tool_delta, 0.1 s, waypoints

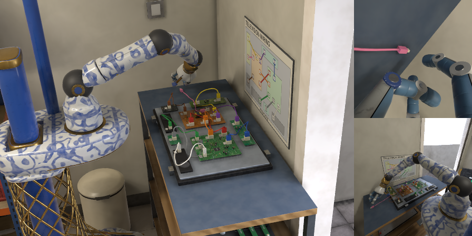R -41 996 2130, -25 73 64, -27 -68 68, 36, tips 0 28 102, 21 12 147, -21 12 147. Base. Camera 1053, -3 49 87, 100 6 0

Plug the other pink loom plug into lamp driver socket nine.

R500495506501500501499t500500500i500500500m501499500 B500500500
